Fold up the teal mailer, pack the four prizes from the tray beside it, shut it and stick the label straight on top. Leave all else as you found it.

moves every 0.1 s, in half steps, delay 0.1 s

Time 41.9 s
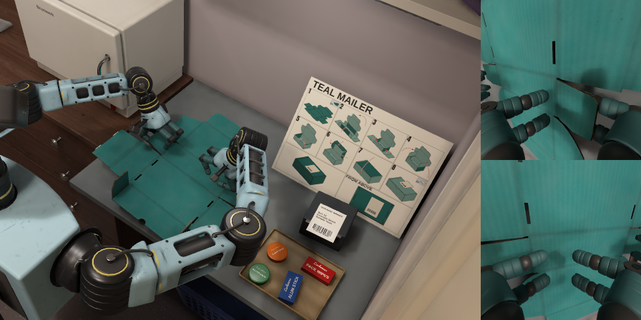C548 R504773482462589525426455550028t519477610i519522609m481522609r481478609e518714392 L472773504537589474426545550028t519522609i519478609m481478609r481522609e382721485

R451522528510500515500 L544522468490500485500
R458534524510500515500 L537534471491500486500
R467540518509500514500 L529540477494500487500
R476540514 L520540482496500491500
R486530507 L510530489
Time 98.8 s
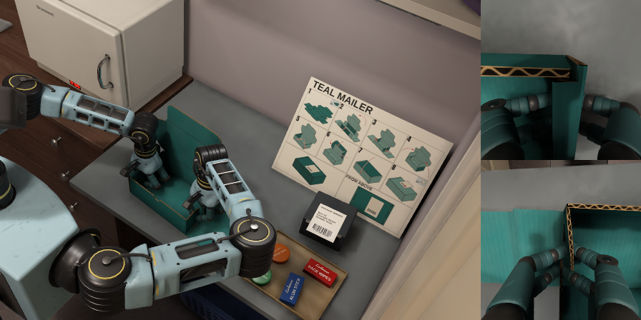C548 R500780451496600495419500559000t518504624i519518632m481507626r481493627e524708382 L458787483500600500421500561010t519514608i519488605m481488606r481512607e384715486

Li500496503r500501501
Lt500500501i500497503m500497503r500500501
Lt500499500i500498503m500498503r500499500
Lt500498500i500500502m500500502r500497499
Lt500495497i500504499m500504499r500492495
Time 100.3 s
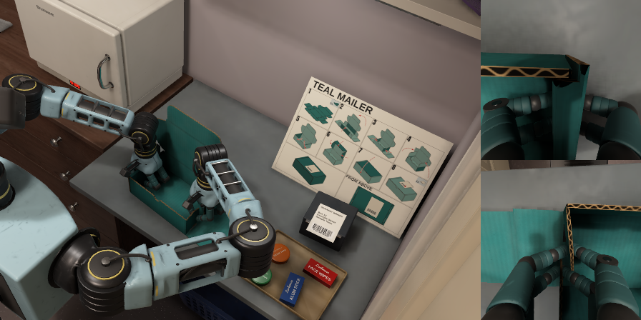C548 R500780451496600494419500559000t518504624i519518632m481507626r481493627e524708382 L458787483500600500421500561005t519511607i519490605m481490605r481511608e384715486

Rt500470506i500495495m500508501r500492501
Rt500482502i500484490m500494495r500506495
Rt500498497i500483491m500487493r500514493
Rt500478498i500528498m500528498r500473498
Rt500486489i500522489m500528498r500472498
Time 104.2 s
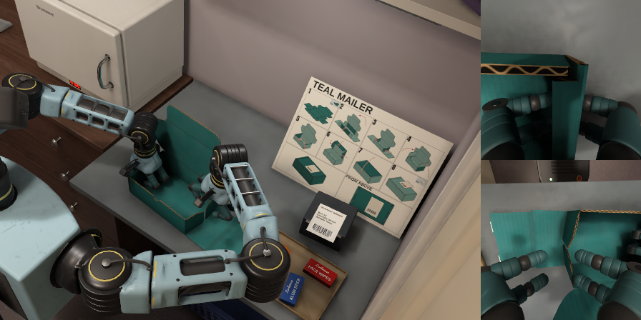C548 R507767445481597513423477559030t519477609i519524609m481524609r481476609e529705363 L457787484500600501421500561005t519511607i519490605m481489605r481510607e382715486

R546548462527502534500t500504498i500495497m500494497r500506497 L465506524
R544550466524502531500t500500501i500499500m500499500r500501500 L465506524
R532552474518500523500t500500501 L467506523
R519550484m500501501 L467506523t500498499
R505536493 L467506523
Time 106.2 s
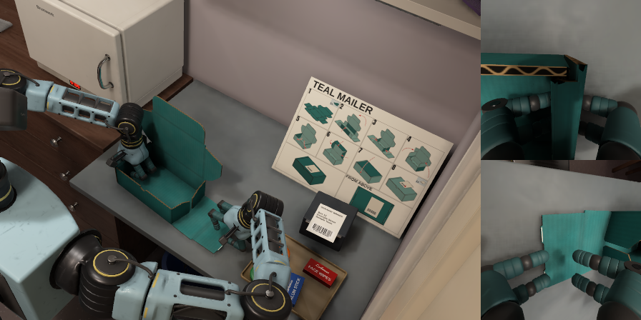C548 R514780439463588529430453554027t519478609i519522609m481522609r481478609e528711350 L448787491500600501421500561005t519511607i519489605m481489605r481510607e373714489

hold
hold
R500506496500502500500 L494516501
R503512492500504500500 L496516500
R503518492 L499516498
R500522496 L501516497
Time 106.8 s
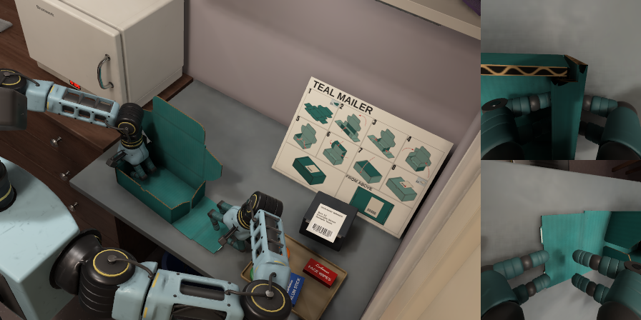C548 R514781438463588529431453555027t519478609i519522609m481522609r481478609e528711349 L448787491500600501421500561005t519511607i519489605m481489605r481510607e373714489

R499522498
R498522501 Lt500497498
R497516504
R492508506 Lm500503499
R490502507
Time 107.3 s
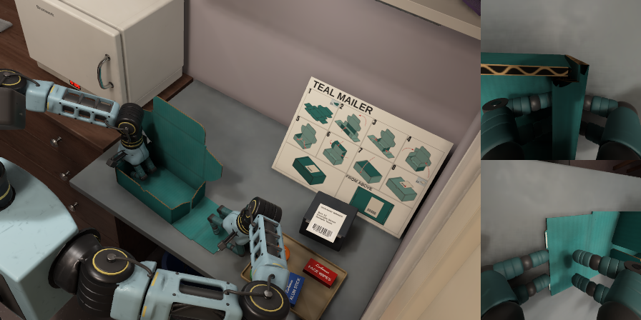C548 R514784438463588529431453555027t519479609i519522609m481522609r481478609e528712350 L448787491500600501421500561005t519511607i519490605m481489605r481510607e373714488

R488500508t500499500
R490496507502500504500
R492490506506500508500
R492484506511500515500
R494476505517500521500r500502500
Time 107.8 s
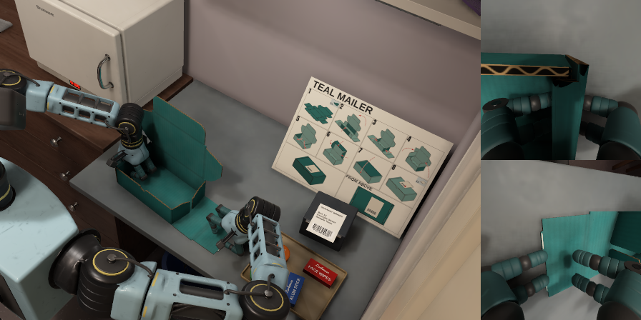C548 R513784439462587531432451555029t519476609i519522609m481522609r481476609e528712349 L448787491500600500421500561005t519511607i519490605m481490605r481511607e373714489

R494472505518498524500i500499500m500499500
R492470506518498524500t500503499i500496499m500496499r500505498
R491466509517498521500t500505497i500494497m500494497r500508496
R489464510513500518500t500507497i500493496m500493496r500510495
R487458511511500513500t500504499i500496498m500496498r500506498
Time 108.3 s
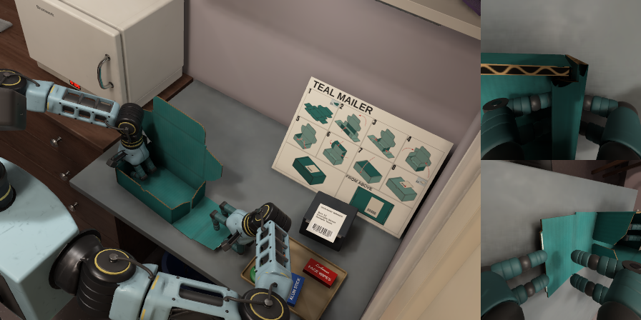C548 R513778439450576540440436548023t518479607i519518607m481518607r481479607e527712346 L448787490500600500421500561005t519511607i519490605m481490605r481511608e373714489

R484454512507500510500i500498500m500498500
R481450516504500503500i500500501m500500501r500502500
R477448518500500500500t500500501i500501502m500501502r500501501
R473446522495500494500t500499501i500502501m500502501r500500501
R467446524491498491500i500502501m500502501
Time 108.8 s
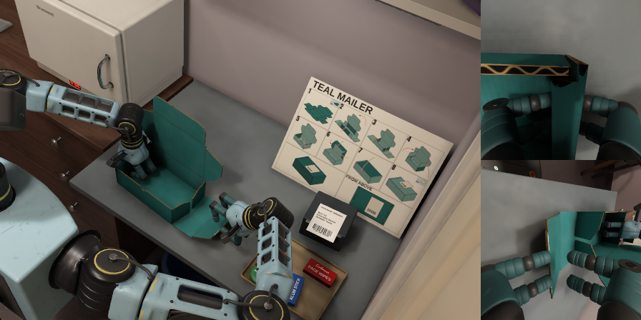C548 R510768441447573543443432546018t518481607i519515607m481515607r481481607e527710345 L448787490500600500421500561005t519511607i519490605m481490605r481511607e373714489

R459446531489498485500t500499501i500502501m500502501r500499501e507480532
R455448535488498484500e507476543
R448450540487500482500
R446456544486500480500i500501501m500501501
R442462546488500484500
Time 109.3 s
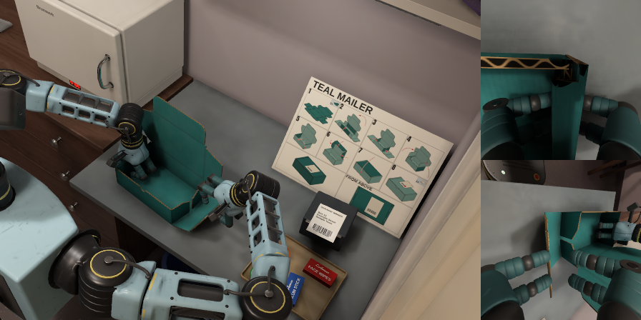C548 R502758447455582536436442551021t519480608i519517608m481517608r481480608e529706353 L448787490500600500421500561005t519511607i519490605m481490605r481511607e373714489

R438470547489500487500
R438480547495500494500i500501500m500501500
R438488547500500500500t500499501r500499501
R440498546504500505500t500500501r500500501
R449504538506500508500
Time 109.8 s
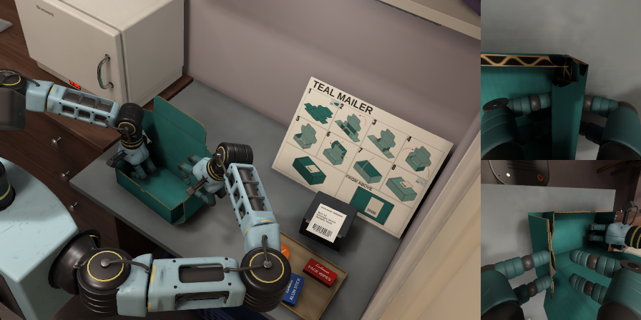C548 R491753457460586532433449554022t519480609i519518609m481519609r481480608e528704366 L448787491500600500421500561005t519511607i519490605m481490605r481511607e373714489

R496498502506500508500
R550490461506500508500
R592488429505500506500
R610496414504500505500t500498500i500503500m500503500r500498500
R613510412
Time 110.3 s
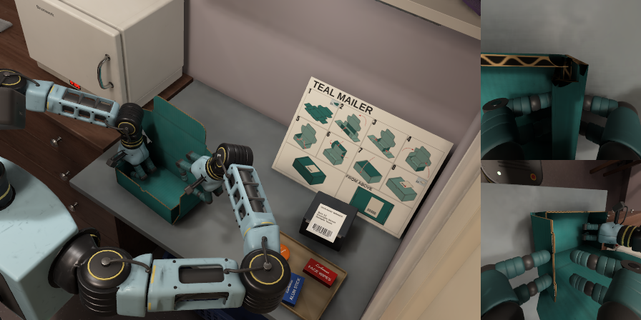C548 R495752453456583535435444552022t519480609i519519609m481519609r481480609e529705356 L448787491500600500421500561005t519511607i519490605m481490605r481511607e373714489

R612528413r500499500
R603554419r500499500
R592578429i500501500
R565606451
R537618471
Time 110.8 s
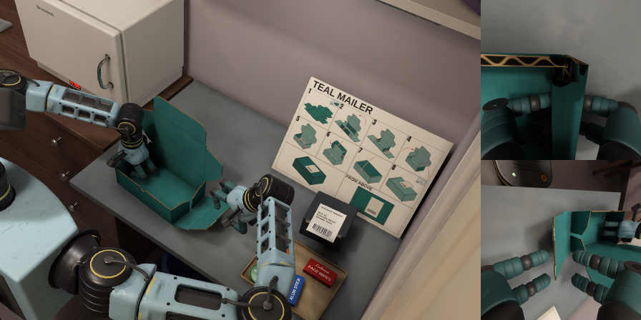C548 R516761437455582536436442551027t519478609i519522609m481522609r481478609e527707342 L448787490500600500421500561005t519511607i519490605m481490605r481511607e373714489

R514592487
R505552496
R499520498
hold
hold
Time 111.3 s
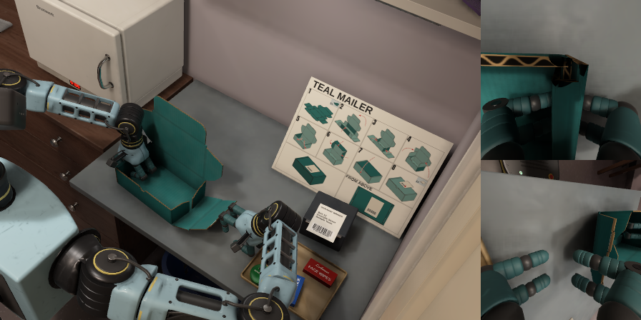C548 R519775434455582536436443551028t519478609i519522609m481522609r481478609e527710343 L448787491500600500421500561005t519511607i519490605m481490605r481511607e373714489

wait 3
R501500502
R503500501
hold
R500500500
hold
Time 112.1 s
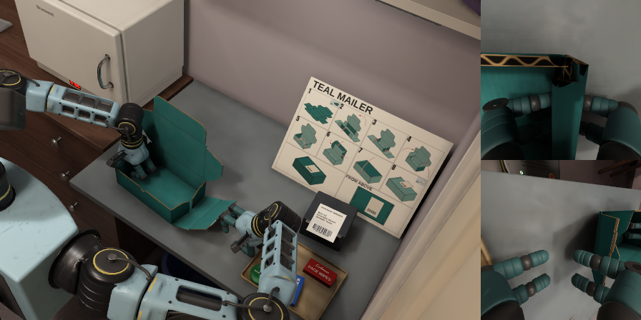C548 R519775434455582536436443551028t519478609i519522609m481522609r481478609e527710343 L448787491500600500421500561005t519511607i519490605m481490605r481511607e373714489

hold
R479504517503500505500t500494503i500506503m500506503r500494503
R460504532507500510500e503504521
R450494539511500513500
R452478539511500515500r500498501
R445460542512500516500
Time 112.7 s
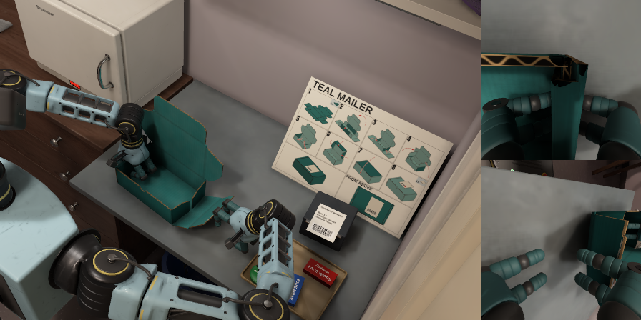C548 R513774439451578539439437548039t519472612i519527612m481527612r481472612e527710345 L448787491500600500421500561005t519511607i519490605m481490605r481511607e373714489

R435448549513500518500m500501501
R424448559516500519500
R418456564516500519500
R414472566512500516500
R416490565
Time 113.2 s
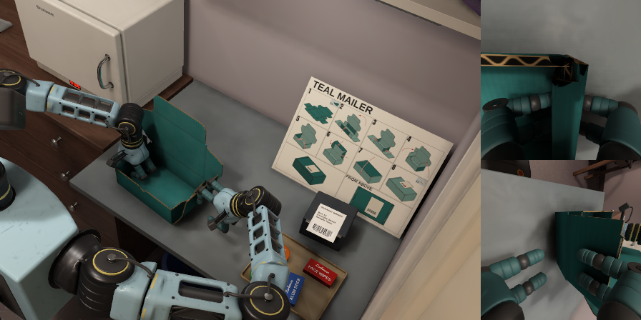C548 R498765451442567546448426542039t519472612i519528612m481528612r481472612e528712351 L448787491500600500421500561005t519511607i519490605m481490605r481511607e373714489

R422510559505500506500
R432528553503500501500
R453530536493500490500m500501500
R472524520483500479500m500501500
R485514511477500471500
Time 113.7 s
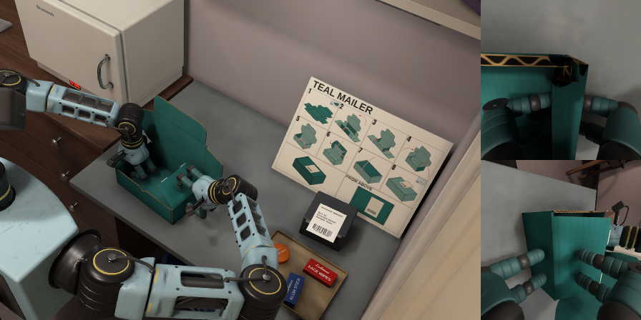C548 R486768460443568545447427543039t519472612i519527612m481527611r481472612e528714362 L448787490500600500421500561005t519511607i519490605m481490605r481511607e373714489

R492512506475500466500m500502501e499464549
R495512504474500464500e496464553
R497512504473500462500e494462556
R497512504472500465500
R497512504472500465500i500501501
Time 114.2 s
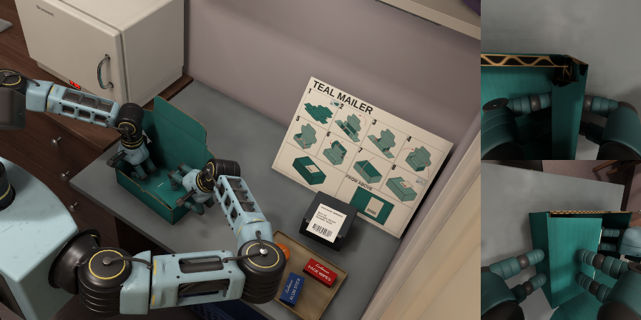C548 R485771461461586531432450554039t519472612i519527612m481528612r481472612e527707372 L448787490500600500421500561005t519511607i519490605m481490605r481511607e373714488

R499512503471500463500
R498514501469500459500m500502501
R499516503469500459500
R500520500469500459500
R501522502470502461500
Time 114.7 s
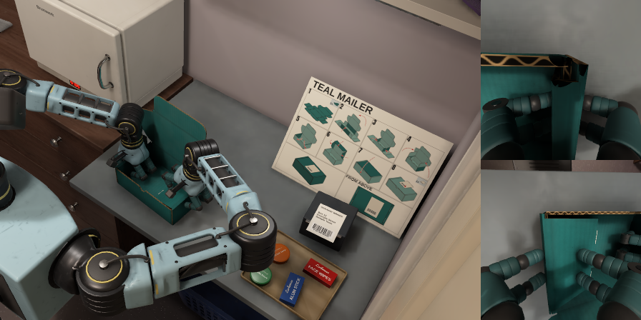C548 R485773461484598512423480561040t519472612i519528612m481528613r481472612e523702386 L448787491500600500421500561005t519511607i519490605m481490605r481511607e373714488

R502528499475502466500m500501500
R503530501482500476500
R502532499t500501499
R502532499
R502530499
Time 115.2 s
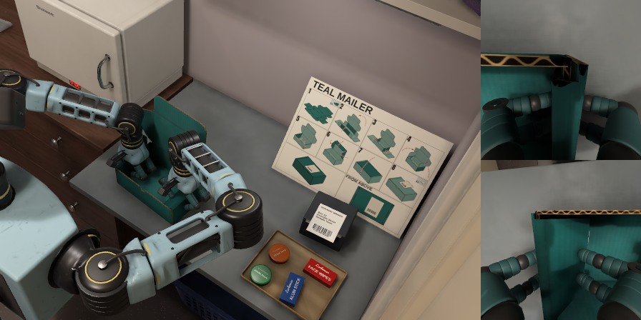C548 R486779461500600500422500562039t519472612i519528612m481528612r481472612e518702395 L448787491500600500421500561005t519511607i519490605m481490605r481511607e374714488

R502524499i500499500
hold
Rm500500499
hold
hold
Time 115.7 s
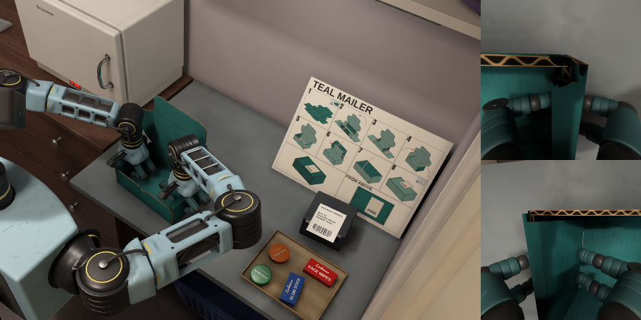C548 R486781460500600500421500562039t519473612i519528612m481528612r481472612e517703395 L448787491500600500421500561005t519511607i519490605m481490605r481511607e373714488

R505504497t500503499i500496499m500496499r500504499
R508506494t500509496i500487494m500487494r500514494
R512506492t500514492i500479488m500479488r500521488
R512506492t500513492i500480487m500480488r500521487
R508506494t500511494i500486490r500518487
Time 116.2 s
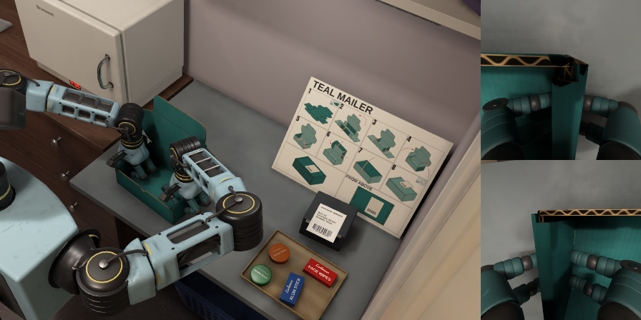C548 R488782459500600500422500562017t519481607i519515606m481514606r481482608e518704394 L448787491500600500421500561005t519511607i519490605m481490605r481511607e373714489

R505508496t500512493i500488492m500488493r500517487
R504508498i500492495m500492496r500514490
R498508501t500508495i500494499m500494499r500511493
R496510502t500505498i500499503m500499503r500507498
R496512502t500503499i500501503m500501503r500504499
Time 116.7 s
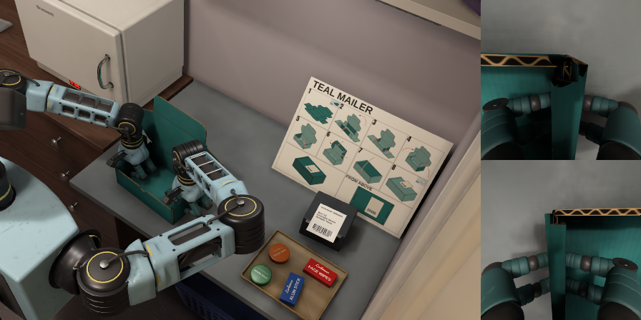C548 R489784458500600500422500562004t519488606i519508604m481508604r481488606e519704393 L448787491500600500421500561005t519511607i519490605m481490605r481511607e373714489

R496516502t500502500i500503503m500503503r500502500
R496522502t500501501i500504503m500503503r500500501
R496524502t500500501i500504502m500503502r500499502
R497522504t500499502i500502501r500498503
R497520504t500499501i500502500m500502500r500498502
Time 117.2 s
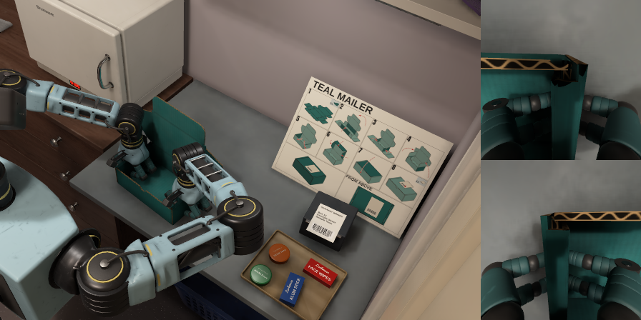C548 R489787458500600500421500562010t519487607i519513607m481512607r481486608e518706393 L448787491500600500421500561005t519511607i519490605m481490605r481511607e373714488

R497520504t500499501i500502501
R498520501m500503502r500499501
hold
Rr500501500
hold
Ri500502502m500502502
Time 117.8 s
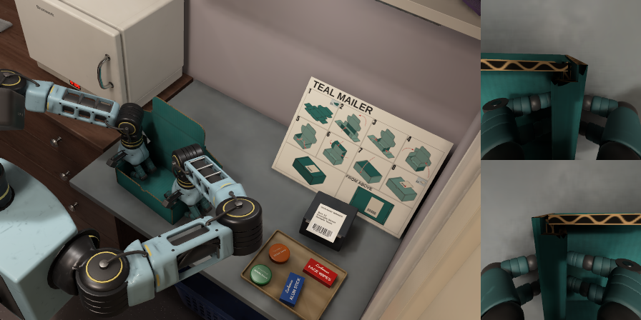C548 R488787459499600501421499562010t519485608i519512606m481511606r481485608e518706393 L448787491500600500421500561005t519511607i519490605m481490605r481511607e374714488

hold
Rt500503498i500498500m500499500r500505497
Rt500507495i500493496m500494496r500510493
Rt500510492i500488492m500489492r500515488
Rt500509494i500491494m500490494r500514490
